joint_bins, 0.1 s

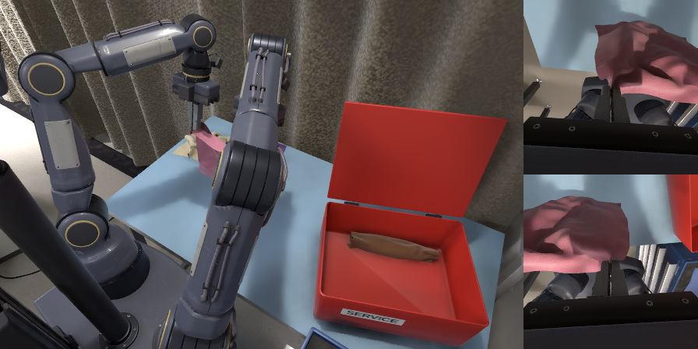R joints -33 34 2 60 -11 111 28, 418 -32 342, -25 -4 -97, 14 -99 0, 2. L joints -23 18 0 75 -11 107 33, 392 147 341, -25 -3 -97, 15 -99 0, 2. Torso joints 515. Base. Camera -23 -434 868, 53 45 -72, 65 -76 0

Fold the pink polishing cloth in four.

128 128 128 128 128 128 128 0 129 128 128 128 128 128 127 0 128 128 128 128
